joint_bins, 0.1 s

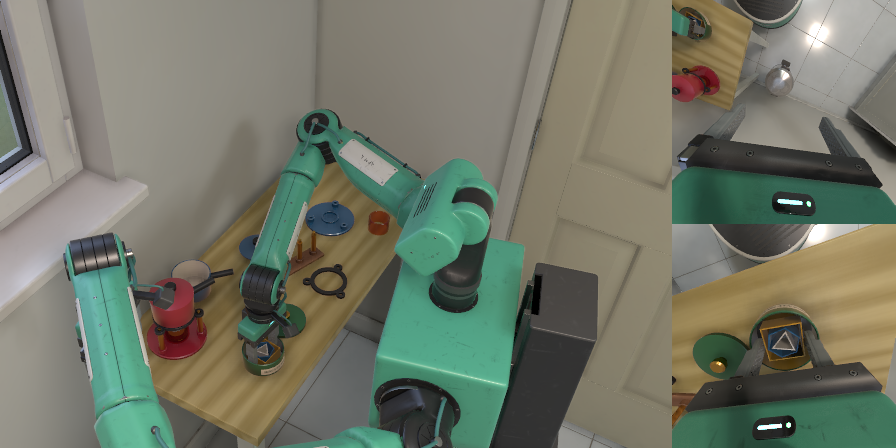R joints 94 37 -117 123 -102 68 -71, 437 -134 834, 1 0 -100, 34 94 0, 59. L joints 126 43 -104 98 -62 98 -125, 552 219 1201, 0 0 -100, 0 100 0, 110. Torso joints 614. Base. Camera 59 893 2193, 16 -73 -67, -97 -26 4

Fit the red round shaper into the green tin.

131 129 130 130 132 131 127 137 128 128 128 128 128 128 128 255 128 128 128 128
